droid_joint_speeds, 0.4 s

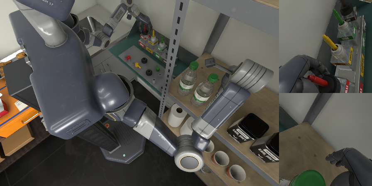R joints 63 69 -42 94 70 -99 -6, 494 -355 1230, 0 0 -100, 94 34 0, 96, tips 15 -12 123, 21 106 124, 4 106 125, -13 107 122, -28 104 102. L joints 40 49 -24 64 50 -89 -55, 585 341 1036, 0 0 -100, -73 68 0, 36, tips 12 -22 124, 24 -74 126, 6 -71 125, -10 -43 56, -22 -42 51. Torso joints 716. Base. Camera 59 -432 1744, 23 43 -87, 82 -57 -7

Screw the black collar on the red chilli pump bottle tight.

[0.00, 0.00, 0.00, 0.00, 0.00, 0.00, 0.00, 0.00, 0.000, 0.000, 0.000, 0.000, 0.000, 0.000, 0.000, 0.000, 0.000, 0.000, 0.000, 0.000, 0.000, 0.000, 0.000, 0.00, 0.01, 0.00, 0.00, 0.00, 0.00, 0.00, 0.57, 0.006, 0.074, 0.021, 0.004, -0.050, 0.010, -0.001, -0.037, 0.010, 0.000, 0.000, 0.000, 0.000, 0.000, 0.000, 0.000, 0.000, 0.000, 0.000]
